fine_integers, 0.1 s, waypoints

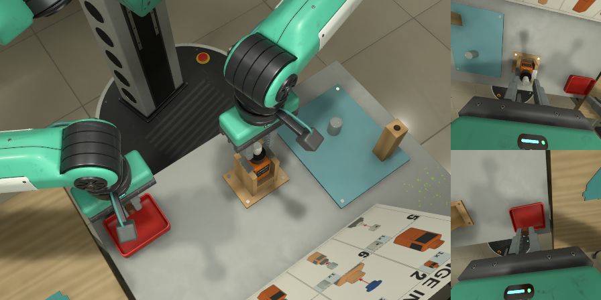R 365 -402 99, 0 1 -100, -26 -97 -1, 14. L 471 -196 145, 0 0 -100, -25 -97 0, 31. Camera 681 -474 856, -31 30 -90, 76 65 -4
36510,-40151,9891,-31079,4112,57,1380,47123,-19624,14534,31114,-4025,-4,3083

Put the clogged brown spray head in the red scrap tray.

36555,-40147,9926,-31076,3986,261,20,47193,-19375,15997,31150,-4013,-32,3333
